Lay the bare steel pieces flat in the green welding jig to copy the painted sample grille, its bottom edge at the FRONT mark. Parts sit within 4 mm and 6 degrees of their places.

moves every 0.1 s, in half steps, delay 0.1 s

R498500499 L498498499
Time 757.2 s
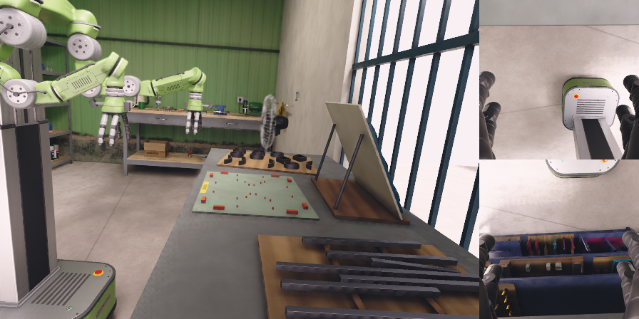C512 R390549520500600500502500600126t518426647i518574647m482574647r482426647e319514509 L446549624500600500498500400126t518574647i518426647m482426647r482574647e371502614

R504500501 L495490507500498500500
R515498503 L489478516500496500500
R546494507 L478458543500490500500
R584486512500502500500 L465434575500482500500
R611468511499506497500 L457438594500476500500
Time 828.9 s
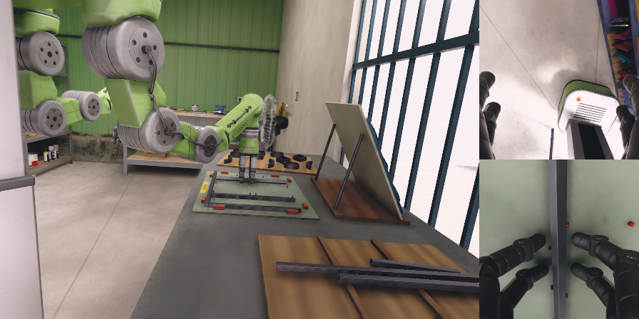C512 R510576513500600499498501600026t518479647i518521647m482520647r482479647e472537450 L385561574500600500593500464126t518574647i518426647m482426647r482574647e369521502

R501500498
Rt500501500
Rm500498500e499494497
hold
hold
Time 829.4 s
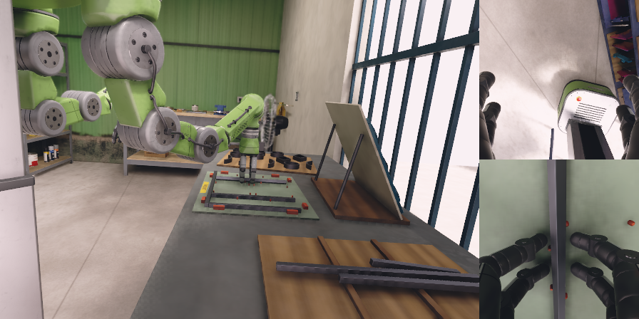C512 R510576513500600500498500600022t518481647i518519647m482520647r482481647e472537450 L384562574500600500593500464126t518574647i518426647m482426647r482574647e369521501

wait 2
R499502497m500499499
Rm500498499
hold
Rm500500501
Rm500501500
hold
Rt500505500i500495500m500495500r500505500
Rm500496500
Rt500505500m500496500r500505500
Rt500501500i500493500m500495500r500501500
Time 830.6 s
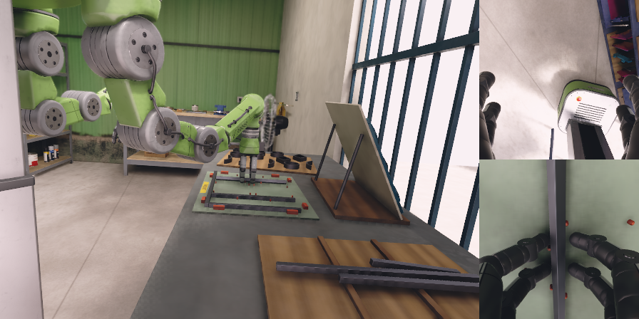C512 R510576513500600500498500600018t518484647i518518647m482516647r482484647e472536450 L384561574500600500593500464126t518574647i518426647m482426647r482574647e369520501

Ri500493499m500495500
Ri500493499m500501500
Ri500492499m500501500
Rr500500499
Rt500506498i500493497m500492498r500507498
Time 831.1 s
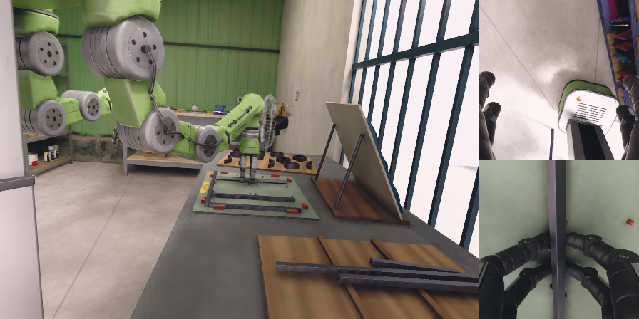C512 R510576513500600500498500600015t518484647i518515648m482515647r482483647e472536450 L384562574500600500593500464126t518574647i518426647m482426647r482574647e369521502

Rt500510496i500487494m500486495r500514495
R499504494500500500500t500514494i500481491m500481492r500519493
Rr500517493
R501502496t500512495
Rt500510496r500515494
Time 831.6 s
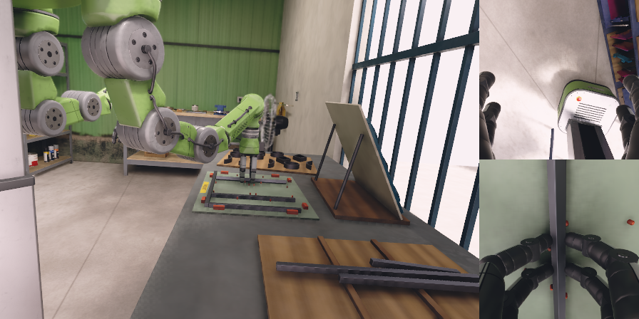C512 R510576513500600500498500600010t518487646i518513647m482513646r482487646e472537450 L384561574500600500593500464126t518574647i518426647m482426647r482574647e369521501

Rr500514494
hold
hold
R501498496
R501496496
R502492494
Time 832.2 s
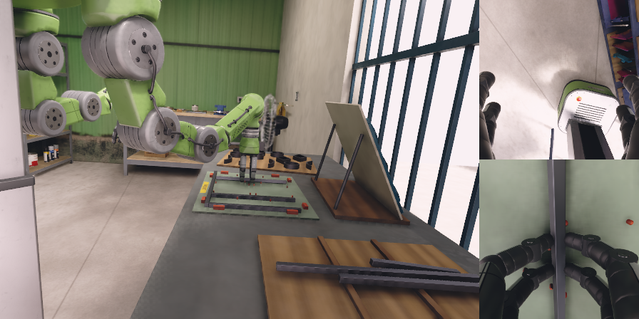C512 R510576513500600500498500600009t518488646i518512647m482512646r482487646e472536450 L384562574500600500593500464126t518574647i518426647m482426647r482574647e369521501

R502488494
R502486494
R502486497
hold
hold
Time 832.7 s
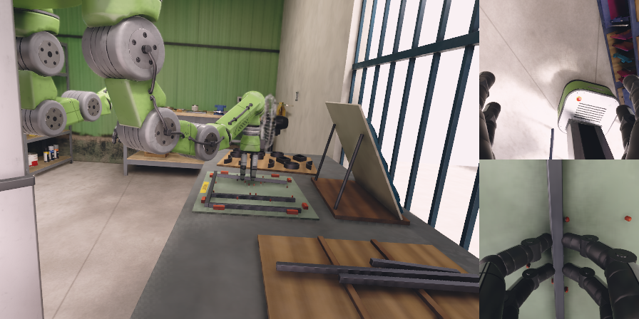C512 R511573513500600500498500600007t518487646i518510646m482511646r482487646e472535450 L385561574500600500593500464126t518574647i518426647m482426647r482574647e369520501

hold
R498496496509502497500
R496496495519502494500i500486494
R497496493522502493500
R499498494521502495500
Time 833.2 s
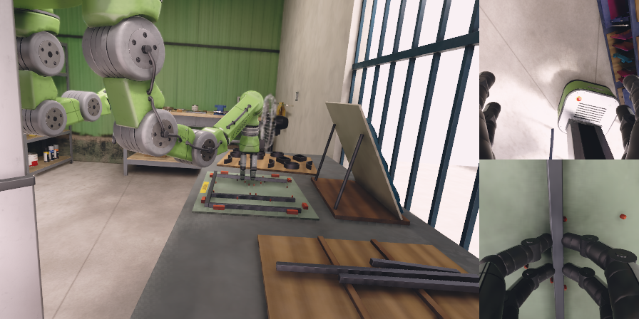C512 R511573513503600509499491600007t518487646i518510646m482511646r482487646e471539447 L385562574500600500593500464126t518574647i518426647m482426647r482574647e369520501

R498500496
R498504499503500499500
R497506501
R494506498
R492502497
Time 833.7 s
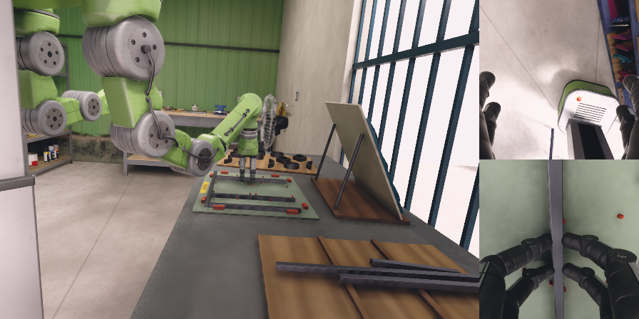C512 R510575513504599516500484599007t518487646i518510646m482510646r482487646e469544444 L385562574500600500593500464126t518574647i518426647m482426647r482574647e369520502

R494498498t500508497i500490496m500489496r500511496
R497500498t500503499i500496499m500496499r500504499
Rt500499500i500501500m500501500r500499500
Ri500501500
Rt500498500i500502500m500502500r500498500
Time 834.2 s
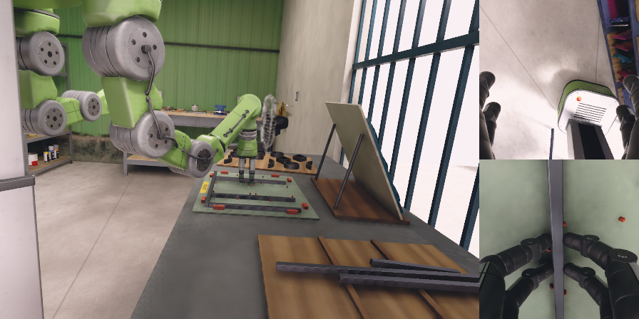C512 R510575513504599516500484599010t518486646i518512646m482512646r482486647e469545443 L385561574500600500593500464126t518574647i518426647m482426647r482574647e369520501

Rt500498500m500502500
Rt500498500m500502500r500498500
Rt500498500
Rt500498500r500500499
R499498497
R499488497
R502474494
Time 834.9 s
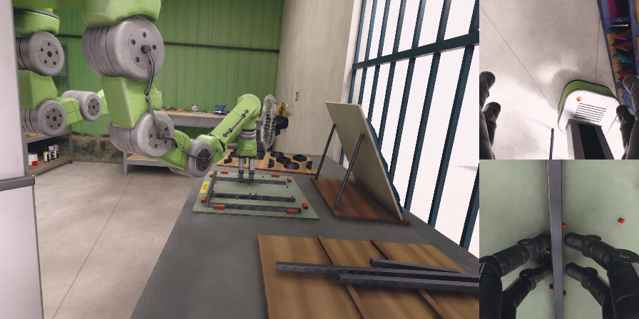C512 R509575513504599516500484599014t518483646i518513646m482514646r482484646e468545443 L384562574500600500593500464126t518574647i518426647m482426647r482574647e369521502

R506458480i500503500m500502500r500499501
R515448461i500504500m500503500r500498501
R529462433499500502500
R543482406496500502500
R551496392
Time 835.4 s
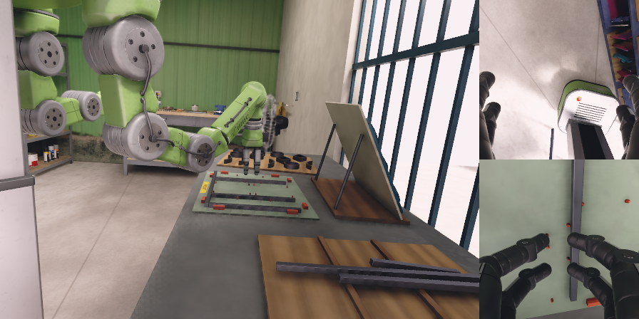C512 R514565502504599516500484599018t518483646i518517646m482516646r482483646e470540440 L384562574500600500593500464126t518574647i518426647m482426647r482574647e369520502

R551500387496500502500
R551500387494500501500
R551502387494500501500
R550502386494500501500
R550500386494500501500
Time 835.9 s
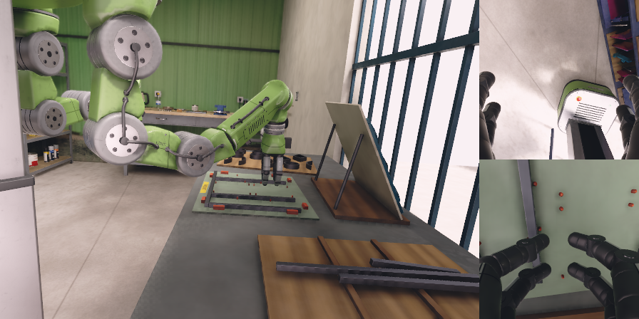C512 R528565472503599513500487599018t518483646i518517646m482517646r482483646e471538424 L385561574500600500593500464126t518574647i518426647m482426647r482574647e369520502

R551500387494500501500m500501500
R552502386494500501500
R550502386494500501500
R550500386494500501500
R550500389494500501500
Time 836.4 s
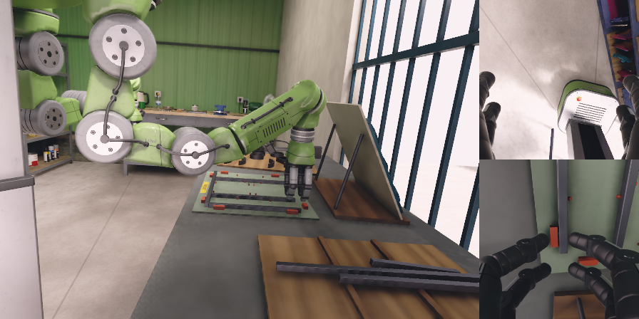C512 R542565441502600510500490600018t518483646i518517646m482518646r482483646e473534413 L385561574500600500593500464126t518574647i518426647m482426647r482574647e369520502

R550498389494500498500
R550500386494500498500
R550500386496500499500
R549500388496500499500
R550500389494500501500
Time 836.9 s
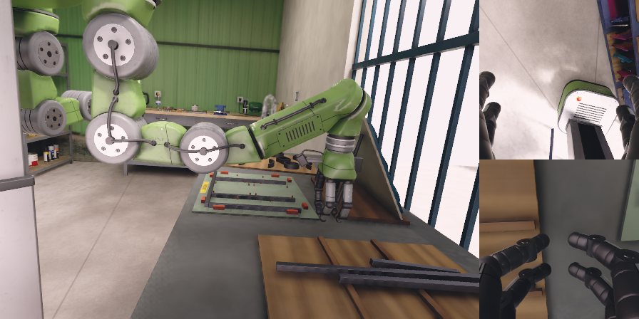C512 R556565410501600506499494600018t518483646i518517646m482518646r482483646e482530404 L385561574500600500593500464126t518574647i518426647m482426647r482574647e369521502

R550500389
R549498388496500499500
R549498388494500498500
R549498390494500498500
R545500400
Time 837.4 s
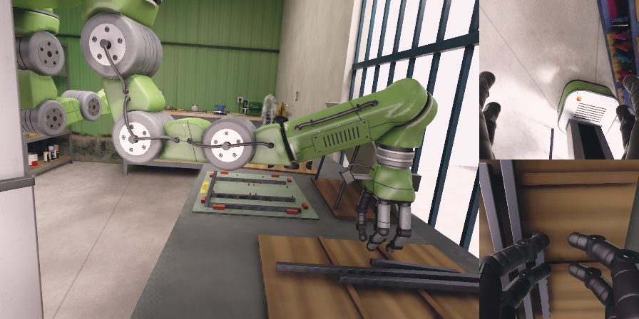C512 R568566382499600503499497600018t518483646i518517646m482518646r482483647e496525392 L385561574500600500593500464126t518574647i518426647m482426647r482574647e369520502

R538504414497500498500
R523510443
R509512472
R502508490
R499500497497500498500
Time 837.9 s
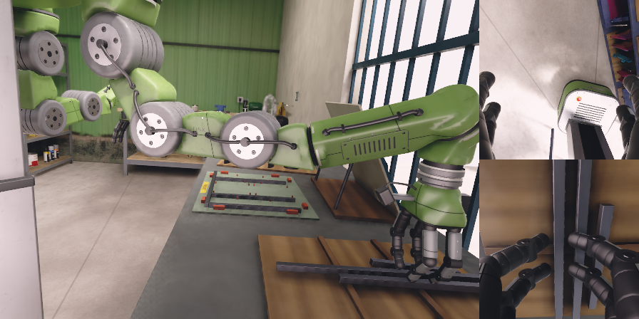C512 R577569363499600502499498600018t518483646i518517646m482518646r482483647e505521383 L385561574500600500593500464126t518574647i518426647m482426647r482574647e369521502

hold
hold
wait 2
R496498502
R495496504
hold
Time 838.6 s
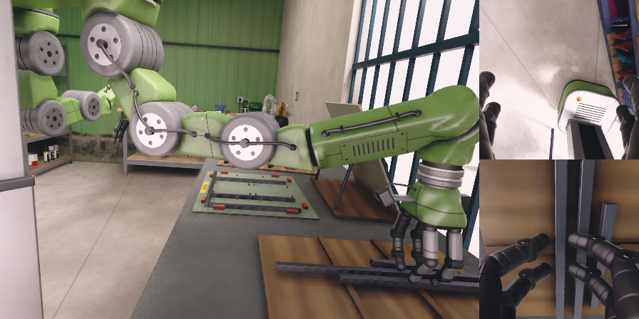C512 R577569363499600500499500600018t518483646i518517646m482518646r482483647e505522383 L385561574500600500593500464126t518574647i518426647m482426647r482574647e369521502

hold
hold
R499500494500504500500
R498504492501506498500
R497510493
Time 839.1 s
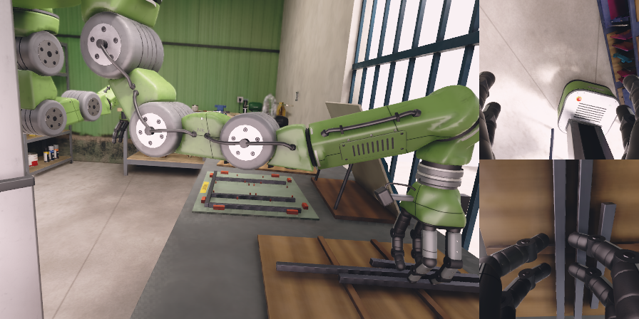C512 R577569363499600500500500600018t518483646i518517646m482518646r482483647e505522383 L385561574500600500593500464126t518574647i518426647m482426647r482574647e369521502

R497516498
R496512499
hold
R498498496
R497498491
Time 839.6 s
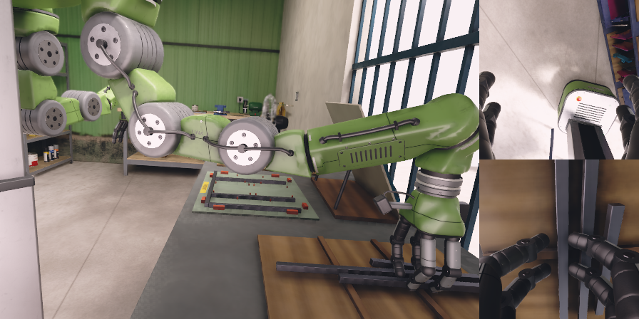C512 R577572362500600501502499600018t518483646i518517646m482518646r482483647e504524383 L385561574500600500593500464126t518574647i518426647m482426647r482574647e369521502

R497498486
R497498486
R497498486
R498498489
R497496498m500499500
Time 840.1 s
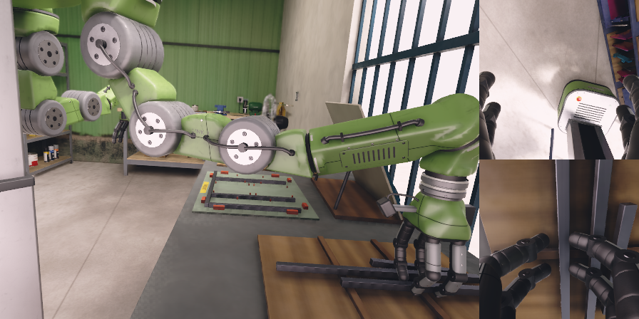C512 R577572359500600501502499600019t518483646i518518646m482518646r482483647e505523382 L385561574500600500593500464126t518574647i518426647m482426647r482574647e369521502

R498494506
R498490513
R497486515
hold
hold
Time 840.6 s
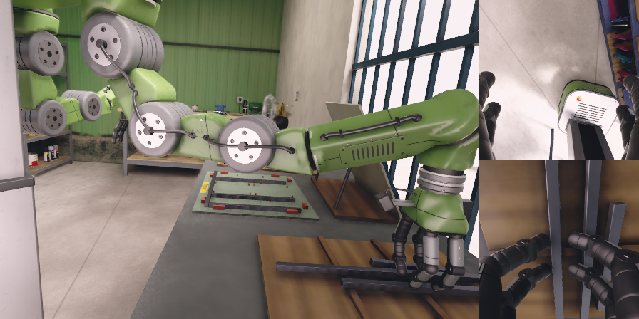C512 R577570361500600501502499600019t518483646i518518646m482517646r482483647e504523382 L385561574500600500593500464126t518574647i518426647m482426647r482574647e369521502

R497498501
hold
R498496499
R497494493497500501500
R496494488497498501500
R496506492
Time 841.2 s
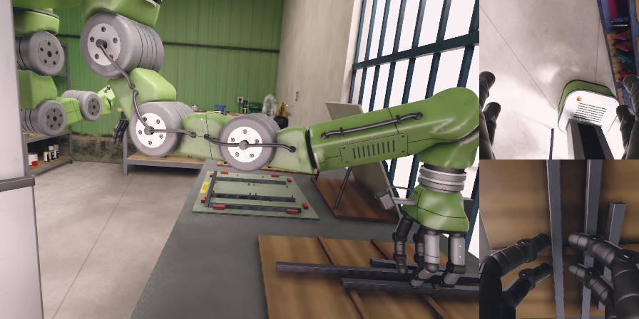C512 R577569361500600500501500600019t518483646i518518646m482517646r482483647e505522383 L385561574500600500593500464126t518574647i518426647m482426647r482574647e369521502

R497520498t500502500i500498500m500498500r500503500
R497518501t500504500i500495500m500496500r500505500
R498508503
Rt500504500i500495500m500496500r500505500
Rt500504500i500495500m500496500r500505500
